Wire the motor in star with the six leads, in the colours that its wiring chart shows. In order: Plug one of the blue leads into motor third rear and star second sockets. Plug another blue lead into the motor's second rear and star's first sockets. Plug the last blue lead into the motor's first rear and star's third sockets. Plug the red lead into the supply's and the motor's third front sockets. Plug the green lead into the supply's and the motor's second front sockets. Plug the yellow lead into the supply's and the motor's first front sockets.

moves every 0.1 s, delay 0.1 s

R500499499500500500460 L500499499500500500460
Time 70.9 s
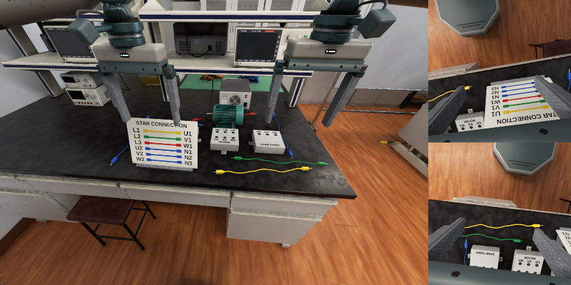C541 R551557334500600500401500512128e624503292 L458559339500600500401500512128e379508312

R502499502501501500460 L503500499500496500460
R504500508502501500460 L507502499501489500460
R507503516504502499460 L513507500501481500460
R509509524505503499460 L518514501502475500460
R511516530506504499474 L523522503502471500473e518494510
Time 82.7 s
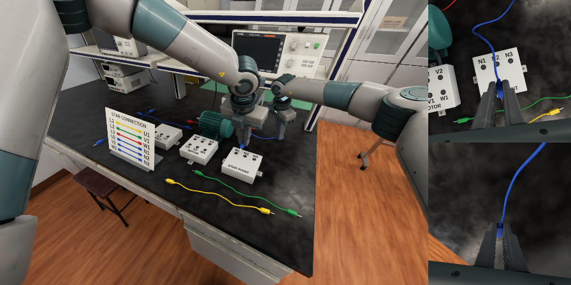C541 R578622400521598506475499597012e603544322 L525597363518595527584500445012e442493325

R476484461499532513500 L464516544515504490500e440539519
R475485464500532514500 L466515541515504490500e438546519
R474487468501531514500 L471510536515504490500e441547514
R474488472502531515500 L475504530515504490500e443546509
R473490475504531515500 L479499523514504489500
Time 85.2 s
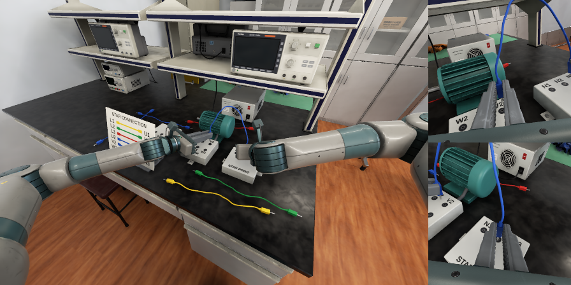C541 R533611371500560580600499500012e616556316 L495610393571525566568500427012e371594311

R501500503511509500500e476507512
R501499501 L501499499502500498500
hold
hold
hold
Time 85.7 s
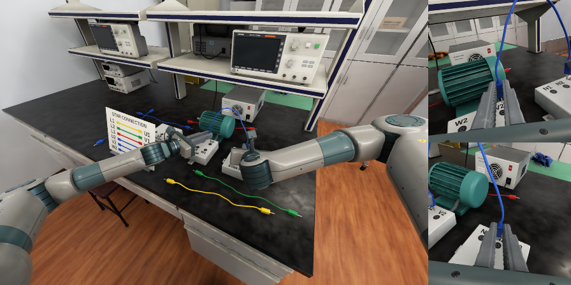C541 R533611373512546588599500487012e607560321 L495611394573517566567500426012e372604307

R501499499
hold
L502499499
R502499499 L503499499
hold
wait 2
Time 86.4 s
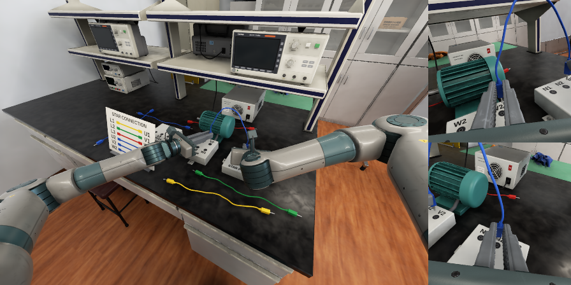C541 R534611373511547588599500487012e608560321 L495611394573517566567500426012e372604307

R502509500 L501507496
R503518502 L501514495
R503520502 L501516495e506521490
R501516501 L501513498e506519491
R500513500e495502502 L500512499e506516493
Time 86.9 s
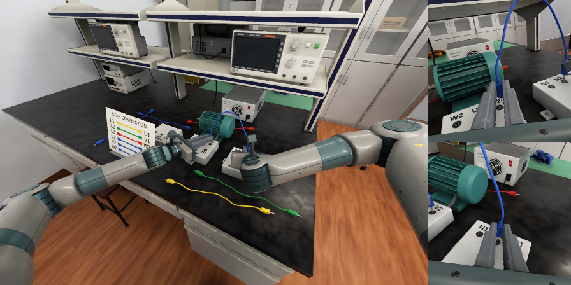C541 R534617374511547588599500487012e608563320 L495615393573517566567500426012e373608305

R500514499e493497504 L500512499e505514494
R501515499e494497502 L500510499
R501515500e496499501 L501508500
R501513500496500500500
hold
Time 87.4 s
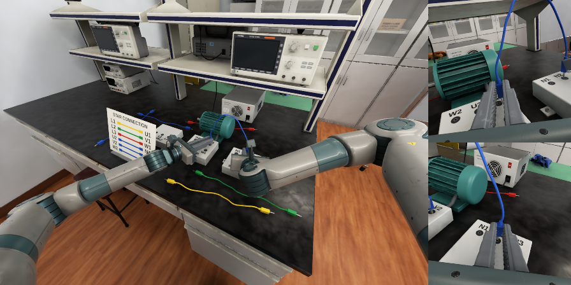C540 R534618375512543589599500487012e606563322 L495618394573515567567501426012e376614303

hold
hold
R501504500 L501502500e500497502
R501497500 L502496500e501498503
R500495499 L502495501e502500503
L503495502e504503502
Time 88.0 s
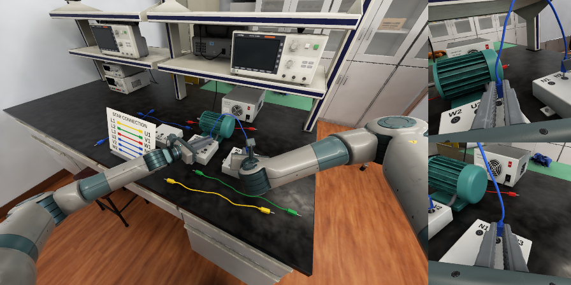C540 R534618374512545588599500487012e606561322 L495617394573516566567500426012e375613303

R500497498 L502497501e505505500
R500501497 L501500499e505507497
R500507498 L501506498e505510495
R500511499 L501510498e506512494
R500509499 L501510499e504509496
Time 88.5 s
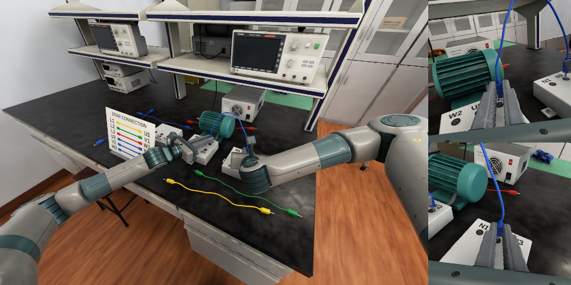C541 R534618374512546588599500487012e606560321 L496617394573517566567500426012e377615302

R501507500 Le502504498
R501503500
hold
hold
hold
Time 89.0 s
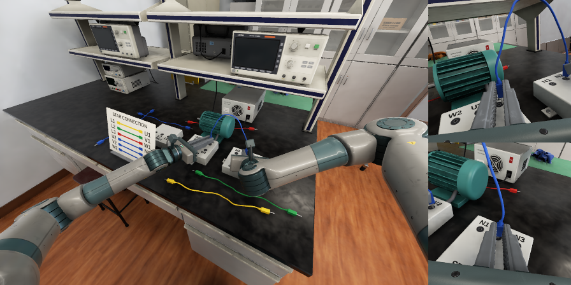C541 R534620374512546588599500487012e606562322 L496617394573514567567501426012e378618301

L501502500e501499503
L501496499e502500503
L500495498e502502501
L498495496e501504497
L498497496e502506495
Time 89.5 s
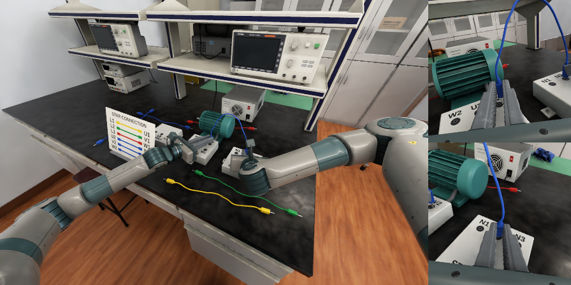C541 R534620373512547588599500487012e606562321 L496616394573517566567500426012e378618301

L499502497e503508494
L500507498e505510494
L501511499e505511494
L501509499e504508496
L501510499e503504498
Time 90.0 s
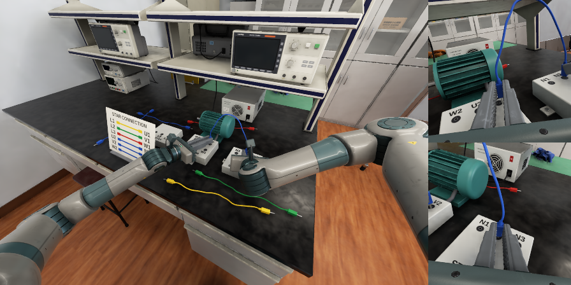C541 R534620373512547588599500487012e606562321 L495617393573516566567500426012e379622298

Le501501500
hold
hold
L501502500
L501496500
L501495501
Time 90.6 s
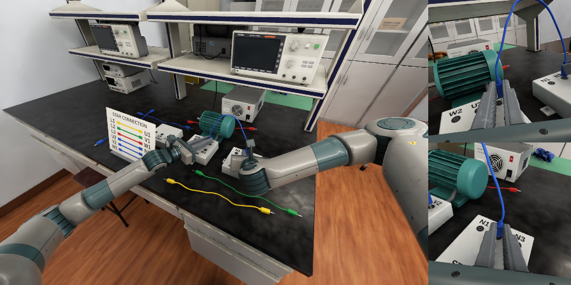C541 R534620374512547588599500487012e606562322 L495617393573514567567500426012e380623298

L501495502
L501498502
L501502500
L501507499
L500511499e504507495
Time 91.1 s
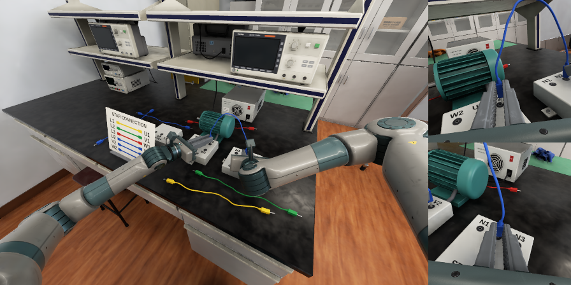C541 R534620373512547588599500487012e606562321 L495616394573517566567500426012e379621299

L500509499e503507496
Le503504498
hold
hold
hold
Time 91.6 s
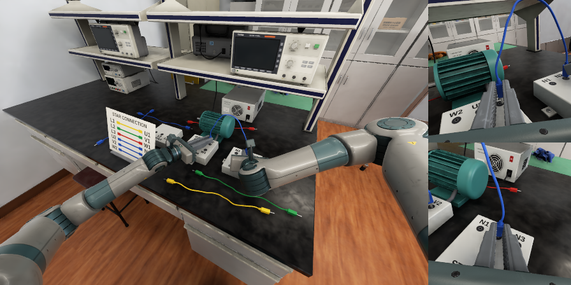C541 R534620374512547588599500487012e606562322 L495617394573514566567500426012e380624297

L501509500498500502500
L501507500
L501501500
L502496500
L504495500
L506495500
L506497499
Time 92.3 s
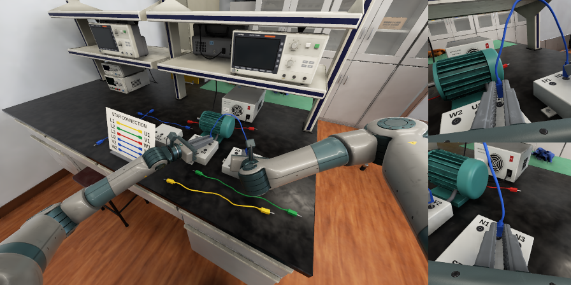C541 R534620373512547588599500487012e606562321 L496616394573517566567500426012e380623298

L504502499
L501508499
L500511499
hold
hold
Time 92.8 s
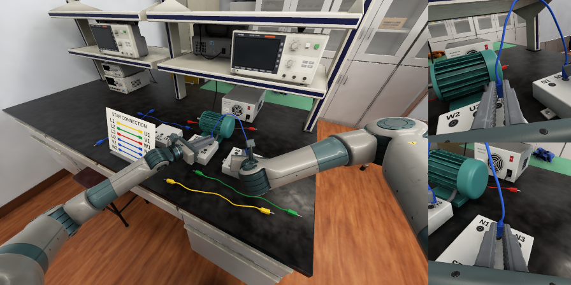C541 R534620374512547588599500487012e606562322 L497617394573515566567500426012e382624298

hold
hold
L501501500
L500494500
L496492501
L492492501
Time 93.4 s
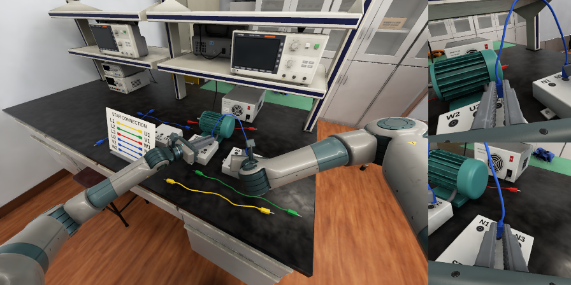C541 R534620374512547588599500487012e606562322 L497617394573516566567500426012e382624298

L492495500
hold
hold
L501499499
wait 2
L501501500
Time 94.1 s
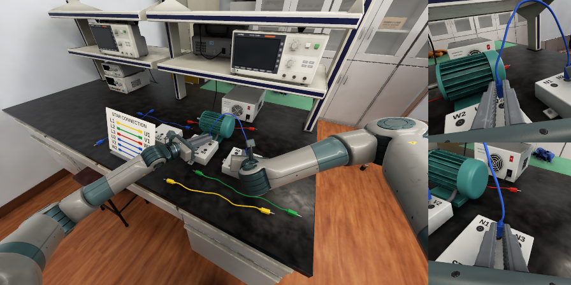C541 R534620373512547588599500487012e606562321 L494615394573517566567500426012e380622298

L501503500
L501504500
L500505500
L500507500
L500510499
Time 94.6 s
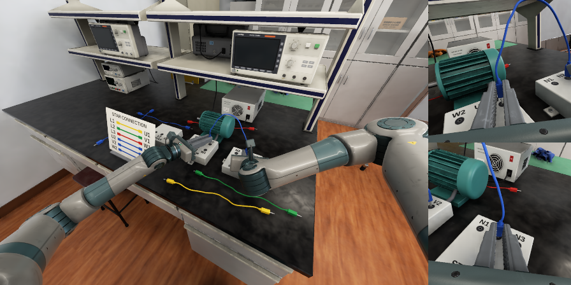C541 R534620373512547588599500487012e606562321 L494617395573517566567500426012e380622298

L501508499
hold
hold
hold
L501501499
hold
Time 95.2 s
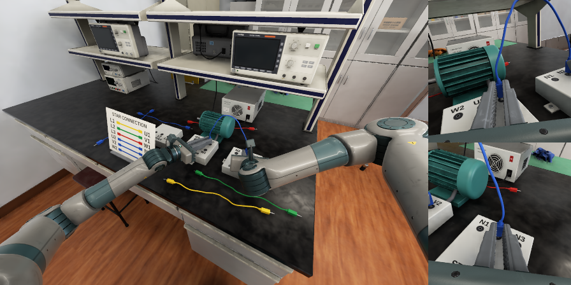C541 R534620374512547588599500487012e606562321 L494619395573517566567500426012e380623297

R501503500e498499501 L501504499
R501510500e494496503 L501511499
R501516500e490492505 L501516499
R501519500e488489506 L501520500
R501517500e490490505 L501520500
hold
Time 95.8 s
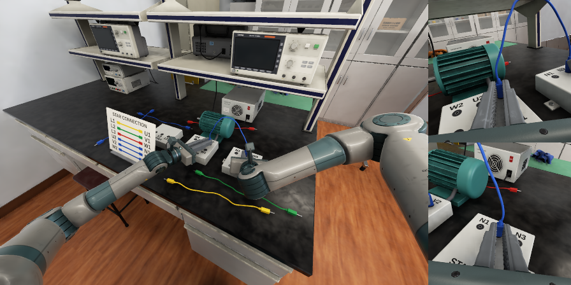C540 R534622374512545589599500487012e603559324 L494621395573515567567501426012e381625297

hold
hold
R501511501 L502512500
R501503501 L502504500
R501499501 L502500500e497491507
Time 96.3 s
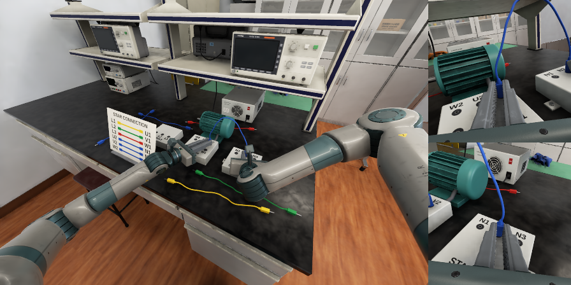C540 R534622375512542590599500486012e602558325 L494621396573513567567501426012e381626297

R501498500 Le497491507
hold
hold
hold
L501498499500500500500
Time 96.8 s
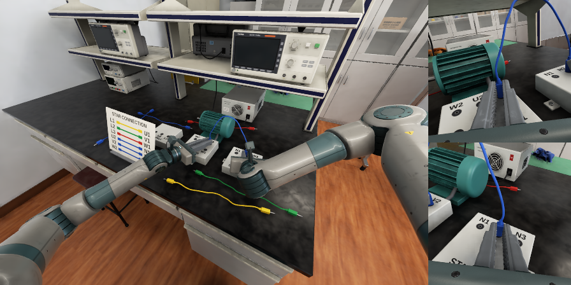C541 R534622374512546588599500487012e602555323 L494621395573516566567500426012e380623297

hold
hold
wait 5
R501498500500500500511 L501499499500500500511
hold
hold
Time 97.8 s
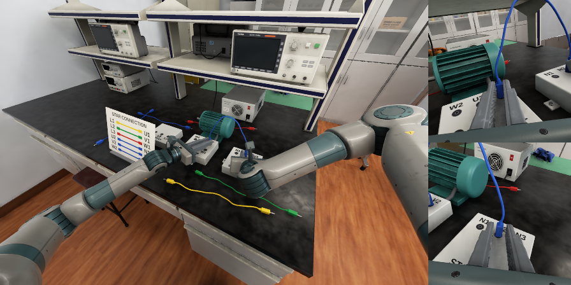C541 R534622373512546588599500487023e602555323 L494621395573516566567500426023e380623297

hold
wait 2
R500499498
R499494492 L495497494499500501500
R498487482499500501500 L488493487
R497478476494497501500 L485489484498500503500
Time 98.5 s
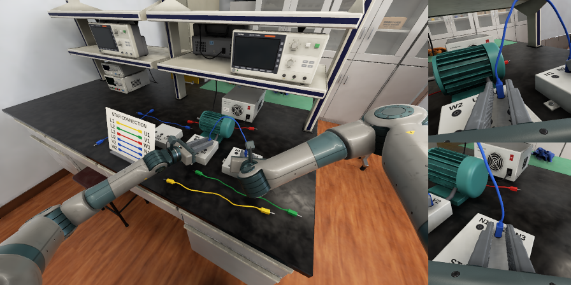C541 R534622373512546588599500487023e602555323 L494621394573516566567500426023e380623297

R497473476488493501500e518466489 L488486486496501505500
R499468481482489501500e530451480 L496479490493501508500
R501463485478485501500e539443470 L502472492491501510500
R504460489476483500500e542441463 L507464492489501511500
R506458494477482499500e541445460 L509459491489502512500
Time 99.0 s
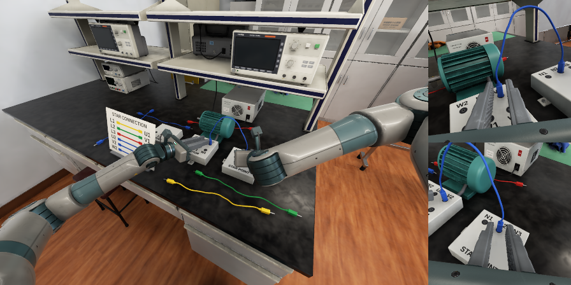C541 R533612366505559581600499495023e611541318 L490616390572525565567500425023e374615299

R508459499479483499500 L511456490490502512500
R509462504481484499500 L513456491490502511500
R510466507483484498500 L514457491491501510500
R512469509485485497500 L515458493491501510500e522458539
R513471511486484496500 L516459492492501510500
